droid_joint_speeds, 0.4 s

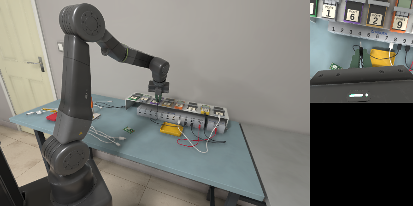R joints -15 23 82 15 57 -39, 570 122 175, 26 29 -92, 75 -67 0, 8. Torso joints 339. Base. Camera 44 -508 505, 57 72 -40, 80 -60 5

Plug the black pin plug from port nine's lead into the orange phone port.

[0.32, 0.29, -0.17, -0.03, -0.15, 0.14, 1.00, 0.000, 0.000, 0.000, 0.000]
